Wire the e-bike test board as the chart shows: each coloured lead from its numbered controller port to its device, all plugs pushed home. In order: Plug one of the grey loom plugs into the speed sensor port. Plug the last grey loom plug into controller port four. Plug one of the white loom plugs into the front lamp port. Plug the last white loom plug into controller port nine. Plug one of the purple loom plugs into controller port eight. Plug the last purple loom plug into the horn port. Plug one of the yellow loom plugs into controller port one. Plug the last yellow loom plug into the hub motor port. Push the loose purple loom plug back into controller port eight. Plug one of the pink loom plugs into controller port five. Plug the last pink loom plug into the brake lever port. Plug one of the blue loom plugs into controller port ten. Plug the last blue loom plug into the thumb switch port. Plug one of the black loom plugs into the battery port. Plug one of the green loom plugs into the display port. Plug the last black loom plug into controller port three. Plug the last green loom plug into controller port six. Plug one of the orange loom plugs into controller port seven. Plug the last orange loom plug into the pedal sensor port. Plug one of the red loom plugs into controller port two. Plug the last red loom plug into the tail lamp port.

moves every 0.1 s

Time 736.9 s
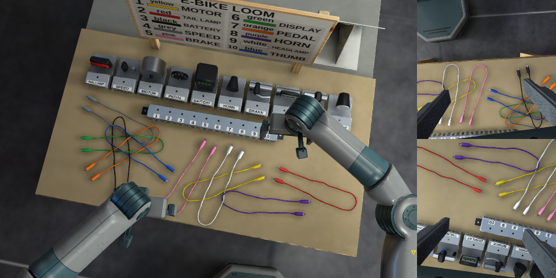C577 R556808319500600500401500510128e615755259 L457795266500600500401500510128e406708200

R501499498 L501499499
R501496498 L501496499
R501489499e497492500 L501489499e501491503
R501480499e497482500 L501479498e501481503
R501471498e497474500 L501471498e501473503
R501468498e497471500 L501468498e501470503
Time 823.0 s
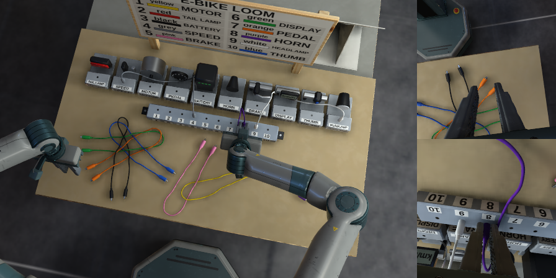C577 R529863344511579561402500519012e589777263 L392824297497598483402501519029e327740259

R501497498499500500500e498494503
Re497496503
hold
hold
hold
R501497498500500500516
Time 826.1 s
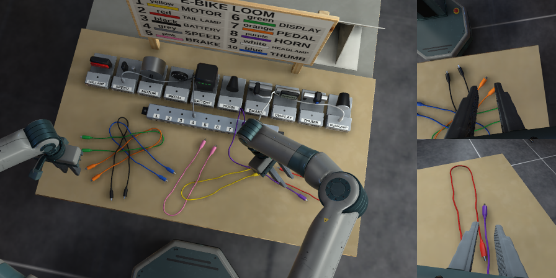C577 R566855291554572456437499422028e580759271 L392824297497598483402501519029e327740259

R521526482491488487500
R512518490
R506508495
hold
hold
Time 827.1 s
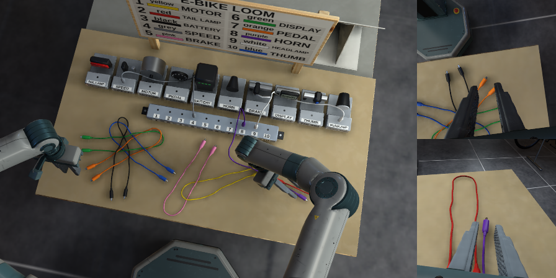C577 R576865284566561456445500416028e579767271 L392824297497598483402501519029e327740259

R519521486
R512518491
R506511495
R503505498
hold
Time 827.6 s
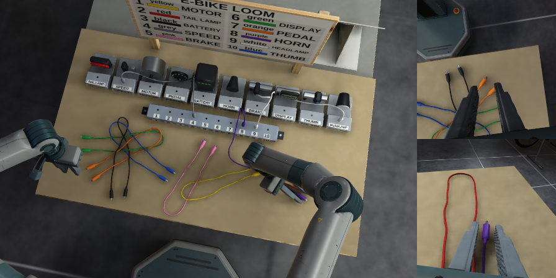C577 R580871281566561457445500417027e582770269 L392824297497598483402501519029e327740259

R502503498500501501473
hold
hold
hold
hold
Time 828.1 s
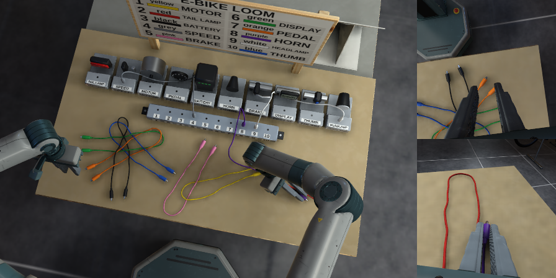C577 R581871281566561456444501417012e582770269 L392824297497598483402501519029e327740259

hold
R497487502500501502500
R493470508502502504500
R487450518505505508500e513460496
R482439525509508512500e519452493
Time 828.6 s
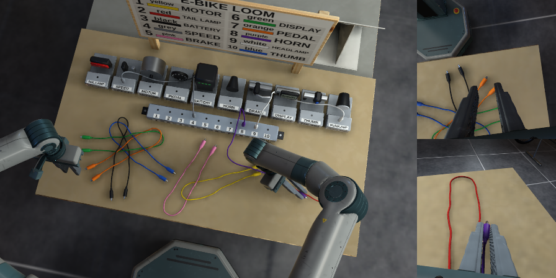C577 R579864283563565456443500418012e584765268 L392824297497598483402501519029e327740259

R475436533513512517500e519449489
R469439541516514520500
R463447550520516522500
R459454557523517522500
R456462562525518522500
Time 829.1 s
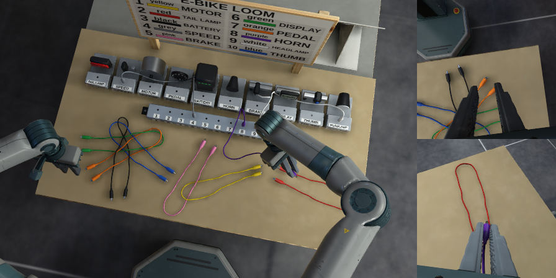C577 R566841301535587465428500430012e591747263 L392824297497598483402501519029e327741258

R454469564527519522500e508488493
R452475565529519522500e507494495
R452481566531519520500e507498495
R451487568533520519500e504504498
R450492569533520517500e500509501
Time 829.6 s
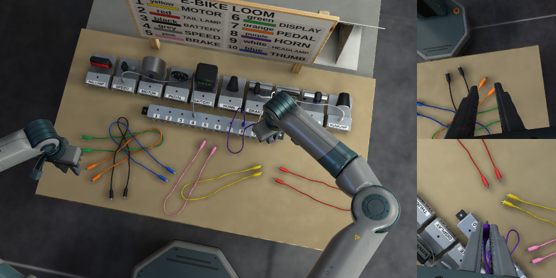C577 R549832324505600493414501450012e594744261 L392824297497598483402501519029e327740259

R449497571534519515500e493513507
R447502571534518513500e486517512
R447511569533517511500e477522518
R449522563531516509500
R458539551528514507500
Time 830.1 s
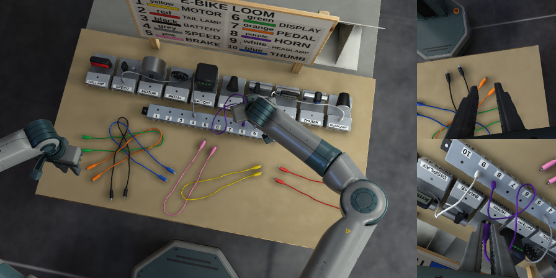C577 R526833356491590542403501477012e588750266 L392824297497598483402501519029e327740259

R469554537523511505500
R482560523516507503500e480554509
R491557512e482547506
R497547505e487536503
R498535500e488526503
